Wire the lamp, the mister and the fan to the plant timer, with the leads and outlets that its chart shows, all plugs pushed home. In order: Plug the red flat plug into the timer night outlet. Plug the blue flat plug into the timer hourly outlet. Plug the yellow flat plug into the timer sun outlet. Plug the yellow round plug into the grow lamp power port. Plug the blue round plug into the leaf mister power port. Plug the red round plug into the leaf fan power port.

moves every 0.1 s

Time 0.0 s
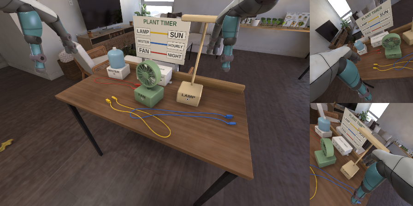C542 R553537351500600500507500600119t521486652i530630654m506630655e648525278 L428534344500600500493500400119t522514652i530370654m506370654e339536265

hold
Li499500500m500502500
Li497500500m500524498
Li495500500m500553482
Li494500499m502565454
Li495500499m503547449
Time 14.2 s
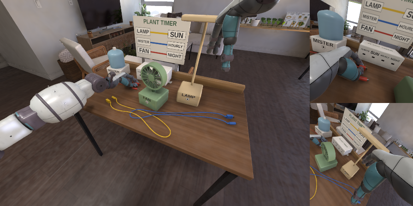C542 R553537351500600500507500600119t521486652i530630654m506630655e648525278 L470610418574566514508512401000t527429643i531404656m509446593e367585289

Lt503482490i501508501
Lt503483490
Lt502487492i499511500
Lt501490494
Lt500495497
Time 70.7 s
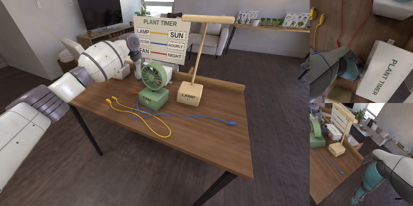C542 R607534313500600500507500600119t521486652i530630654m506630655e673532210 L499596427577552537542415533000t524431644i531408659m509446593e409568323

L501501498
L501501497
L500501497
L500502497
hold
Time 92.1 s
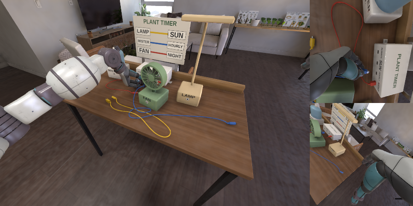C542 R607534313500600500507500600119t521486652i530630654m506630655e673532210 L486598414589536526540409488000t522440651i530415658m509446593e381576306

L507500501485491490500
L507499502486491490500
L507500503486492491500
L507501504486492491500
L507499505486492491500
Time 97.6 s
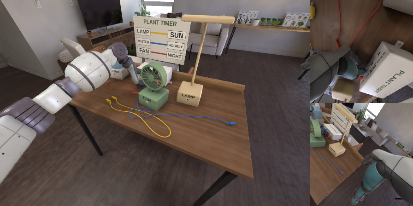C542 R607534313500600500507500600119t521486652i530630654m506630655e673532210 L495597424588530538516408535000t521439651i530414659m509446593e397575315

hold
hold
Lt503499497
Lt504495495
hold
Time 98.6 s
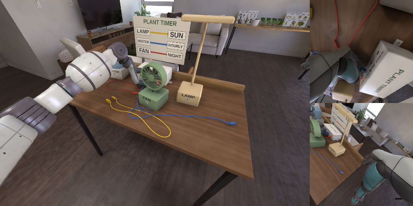C542 R607534313500600499507500600119t521486652i530630654m506630655e673532210 L496598424588530537517408534000t523440646i530415658m509446593e397575316

hold
Lt498509504i499492500
Lt496515506
Lt495521507i498492499
Lt499505502i500492499
Lt501495498i501493499
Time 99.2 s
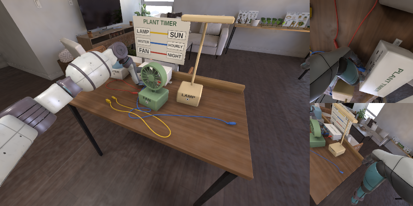C542 R607534313500600500507500600119t521486652i530630654m506630655e673532210 L496597424588529537516407534011t519457653i529406657m509446593e398575316

Lt502490497i501499499
Li501503499
Li500505499
Li500505498
Li500505498
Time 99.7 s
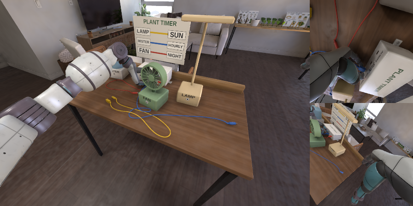C542 R607534313500600500507500600119t521486652i530630654m506630655e673532210 L496597424588529537516407534001t521448650i530407656m509446593e397575316

Li500505498
hold
Lt500500501i500501500
Li500499501
hold
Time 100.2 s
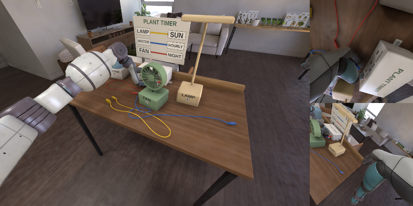C542 R607534313500600500507500600119t521486652i530630654m506630655e673532210 L496597424588529537516407534000t521448650i530411654m509446593e397575316

Lt501499501
L498500498503502501500
L496500495507505503500
L495501494511507504500
L496500495513509505500
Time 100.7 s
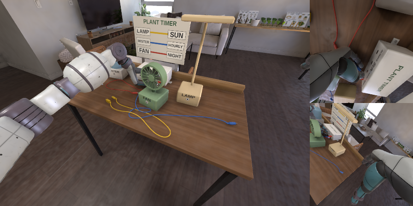C542 R607534313500600500507500600119t521486652i530630654m506630655e673532210 L495597423589529535521405524000t521447651i530410655m509446593e395576314

L498500495515510506500
L498500496516511507500
L498501496516511507500
L497500496516510506500e487498493
L497501496516510506500
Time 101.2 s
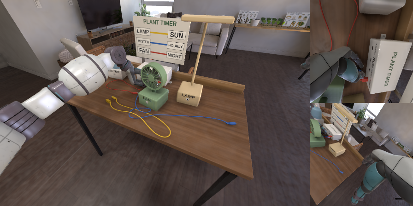C542 R607534313500600500507500600119t521486652i530630654m506630655e673532210 L493598420592531525534406492000t521447651i530410655m509446593e389576311

L496500496515510506500
L497501496515510506500
L497501496516510506500
L497502496516511506500
L497501496516511506500
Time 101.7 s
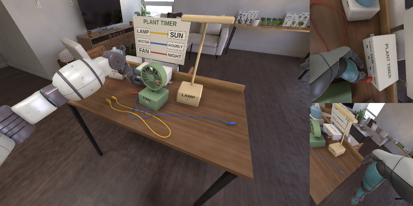C542 R607534313500600500507500600119t521486652i530630654m506630655e673532210 L492598418592536517540418459000t521447651i530410655m509446593e383577307

L497500496516510506500
L498500496515510506500
L499501496515510506500e490499493
L501502497516510506500
L503502498516510506500
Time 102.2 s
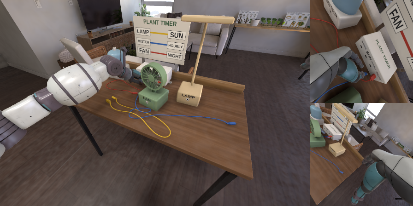C542 R607534313500600500507500600119t521486652i530630654m506630655e673532210 L491599415590542511538438431000t521447651i530410655m509446593e378578303

L503502498516511506500
L503501499516511506500
L503502500515510506500
L503502500515510506500
L503502499516510506500e495500497
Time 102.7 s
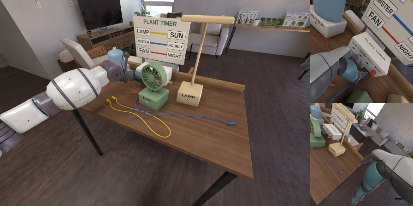C542 R607534313500600500507500600119t521486652i530630654m506630655e673532210 L493600415586550507528464411000t521447651i530410655m509446593e377579301

L503502499516510506500
L504502500516510506500
L504503501515510506500
L504505501514509505500
L503503501510507503500
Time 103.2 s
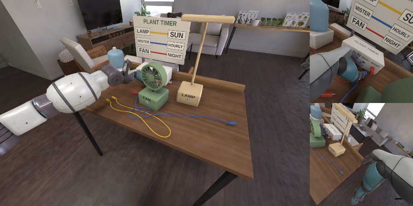C542 R607534313500600500507500600119t521486652i530630654m506630655e673532210 L495602415581558507513493401000t521447651i530410655m509446593e375579300

L501501500
hold
hold
L501501500
L504502500
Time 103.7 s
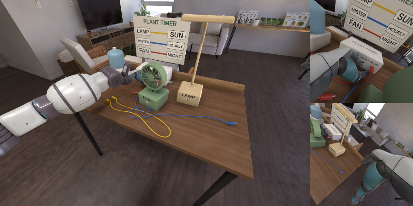C542 R607534313500600500507500600119t521486652i530630654m506630655e673532210 L495602415581559507510497401000t521447651i530410655m509446593e375580300

L507504500
L507506501
L504509501
L502509500
L500508500
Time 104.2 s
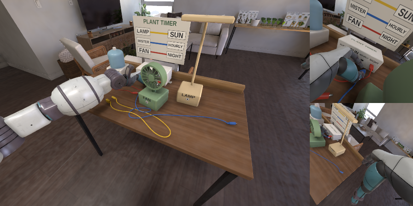C542 R607534313500600500507500600119t521486652i530630654m506630655e673532210 L497605415581559506510497401000t521447651i530410655m509446593e377582300

L500506500
L500505500e500498500
L500504500
Lt499501500
hold
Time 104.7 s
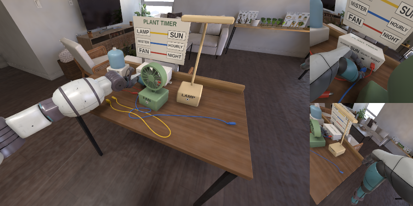C542 R607534313500600500507500600119t521486652i530630654m506630655e673532210 L497608415581558507510497401000t521447652i530410655m509446593e377582300

hold
hold
hold
Lt500499500
Li500506500
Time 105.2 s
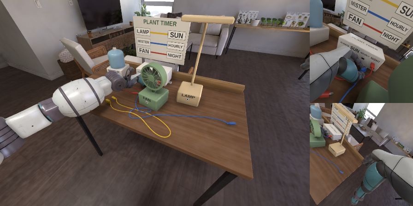C542 R607534313500600500507500600119t521486652i530630654m506630655e673532210 L498608415581558507510497401000t521448652i530410655m509446593e377582300

Li500507500
Li500506500
Li500503500
Li500504500
Li500505499
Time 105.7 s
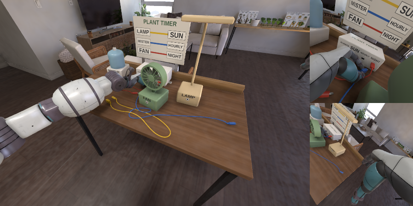C542 R607534313500600500507500600119t521486652i530630654m506630655e673532210 L498608415581558507510497401000t521448652i530417655m509446593e377582300

Lt500498499i500505498
Lt501498499
Lt501497498
Lt501496498i500500499
hold
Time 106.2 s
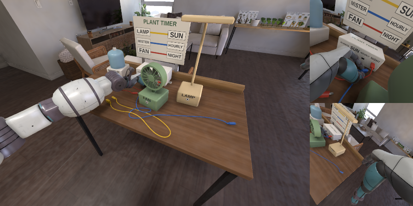C542 R607534313500600500507500600119t521486652i530630654m506630655e673532210 L498608415581559507510497401000t521448651i530419654m509446593e377582300

hold
hold
L502500500
L503500501
hold
hold
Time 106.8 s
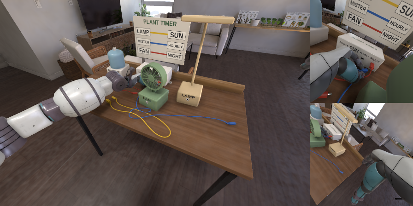C542 R607534313500600500507500600119t521486652i530630654m506630655e673532210 L498608415581559507510497401000t521447651i530418653m509446593e378582300

hold
Lt504483493i500500502
Lt507474487i500503501
hold
Li499512499
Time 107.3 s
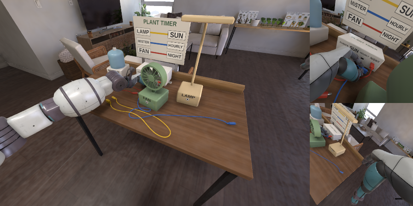C542 R607534313500600500507500600119t521486652i530630654m506630655e673532210 L498608415581559507510497401000t524433645i531411656m509446593e378582301

Lt504489494i499515498
Lt503491495
hold
hold
hold
L494498502
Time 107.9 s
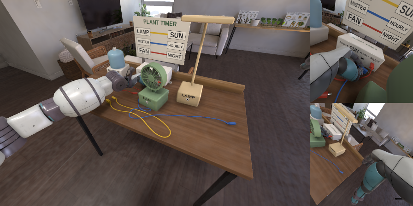C542 R607534313500600500507500600119t521486652i530630654m506630655e673532210 L498608415581558507510497401000t524433645i531410657m509446593e378582300

L489496503499499500500
L489495503494496499500
L493496501488492498500
L496497500484490498500
L497497500484489498500
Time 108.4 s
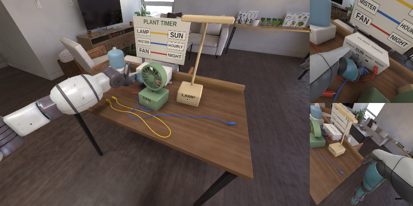C542 R607534313500600500507500600119t521486652i530630654m506630655e673532210 L494606416582557506519482403000t524433645i531410657m509446593e377581301

L498496500484489498500
L497497500484489498500e504491508
L497496500484489499500
L497496500484489499500
L498496500484489499500
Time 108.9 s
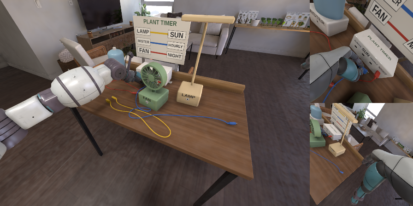C542 R607534313500600500507500600119t521486652i530630654m506630655e673532210 L492604416583556507537455418000t524433645i531410657m509446593e380577304

L497496500484489499500
L497495500485488500500
L497496500485488500500
L498495500485488499500
L498495500485488499500e510489510
